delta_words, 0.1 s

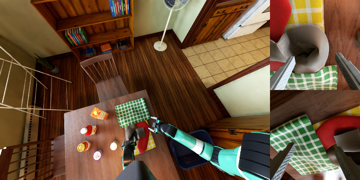R 136 813 15, -31 93 19, -27 11 -96, 80. L -47 865 -118, -4 96 27, -95 5 -30, 80. Base. Camera 1706, 0 93 36, 100 0 0

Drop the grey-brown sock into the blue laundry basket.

R right 0 tipaway 0 L left 1 down 33 away 15 tipnear 7 cw 1 tipright 1 B500500500
